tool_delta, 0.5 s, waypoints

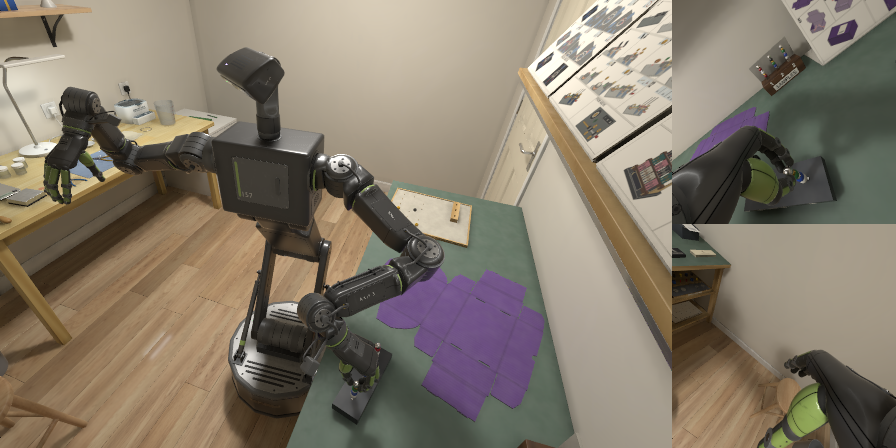R -647 494 760, 0 100 0, -23 0 -97, 96, tips 15 -12 123, 21 106 124, 4 106 125, -13 107 122, -28 104 102. L 92 739 383, 0 100 -1, -97 0 25, 9, tips 15 -35 124, 24 -60 125, 6 -59 125, -10 -40 66, -21 -39 60. Base. Camera 835, 4 60 80, 100 -6 0

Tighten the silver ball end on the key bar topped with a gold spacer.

R500500500t500500500 L501500501500500569491t502482493i499510497m500508496r500500495l502500495 B500500500
